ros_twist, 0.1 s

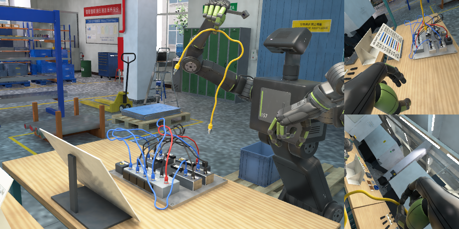R 444 31 652, 50 35 -79, 41 71 57, 0, tips 18 36 107, 19 51 108, 7 45 63, -10 43 56, -22 42 51. L 404 352 352, -18 -15 -97, -65 76 0, 34, tips 15 -23 124, 24 -71 125, 6 -71 125, -10 -41 66, -21 -39 60. Base. Camera 1086 925 612, -47 -85 -23, -88 47 3

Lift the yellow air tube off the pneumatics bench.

right_twist: {linear: {x: 0.006, y: 0.006, z: 0.004}, angular: {x: 0.07, y: 0.01, z: 0.09}}
right_gripper: {position: 0.000}
right_thumb: {thumb_x: 0.000, thumb_y: 0.000, thumb_z: 0.000}
right_index: {index_x: 0.000, index_y: 0.000, index_z: 0.000}
right_middle: {middle_x: 0.000, middle_y: 0.000, middle_z: 0.000}
right_ring: {ring_x: 0.000, ring_y: 0.000, ring_z: 0.000}
right_little: {little_x: 0.000, little_y: 0.000, little_z: 0.000}
left_twist: {linear: {x: 0.000, y: 0.000, z: 0.000}, angular: {x: 0.00, y: 0.00, z: 0.00}}
left_gripper: {position: 0.033}
left_thumb: {thumb_x: 0.000, thumb_y: 0.000, thumb_z: 0.000}
left_index: {index_x: 0.000, index_y: 0.000, index_z: 0.000}
left_middle: {middle_x: 0.000, middle_y: 0.000, middle_z: 0.000}
left_ring: {ring_x: 0.000, ring_y: 0.000, ring_z: 0.000}
left_little: {little_x: 0.000, little_y: 0.000, little_z: 0.000}
cmd_vel: {linear: {x: 0.000, y: 0.000}, angular: {z: 0.00}}
